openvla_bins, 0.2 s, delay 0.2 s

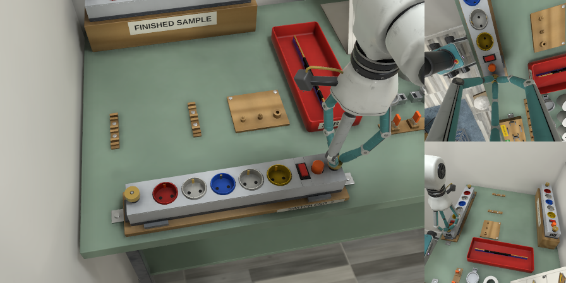R 205 24 675, 2 59 81, 57 -67 47, 7, tips 0 -11 199, 6 7 199, -9 5 199. Camera 645, -2 -59 -80

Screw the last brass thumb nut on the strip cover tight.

128 128 128 128 131 132 0 128 131 127 122 123 126 134 126 125
